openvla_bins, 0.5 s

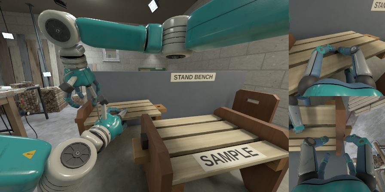R -209 13 354, -10 80 60, -84 -39 38, 58, tips 0 -36 123, 36 0 123, 0 36 123, -35 0 123. L -90 71 368, 18 -23 96, 72 -63 -29, 11, tips 0 12 121, 13 0 122, 0 -12 120, -10 0 123. Base. Head -35 15. Camera 326, 0 -97 -26

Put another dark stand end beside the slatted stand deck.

199 104 137 123 130 126 119 128 128 128 128 128 128 128 128 128 128 128 128 128 128 128 128 128 128 0 128 128 128 128 128 128 128 128 128 128 128 128 128 128 128 128 128
